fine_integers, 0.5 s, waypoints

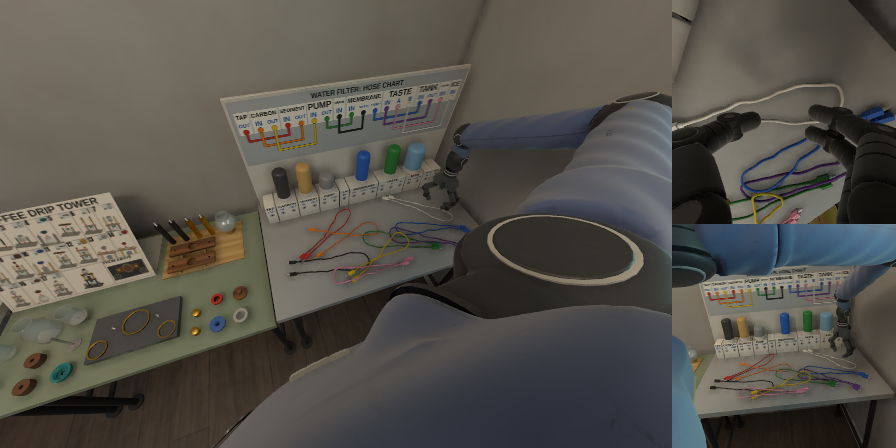R 491 -905 69, 0 0 -100, -97 -26 0, 57, tips 0 -41 166, 15 39 167, -15 39 168. Base. Head -34 52. Camera 116 -55 907, 51 -35 -79, -57 -82 0
49090,-90545,6915,24910,-19138,0,5718,0,-4065,16596,1517,3917,16748,-1517,3888,16761,0,0,0,-6011,9014

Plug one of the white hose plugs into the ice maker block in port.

53739,-87578,6710,17470,-26130,69,5740,0,-4059,16594,1517,3945,16755,-1517,3916,16769,3,4,2,-6007,9014
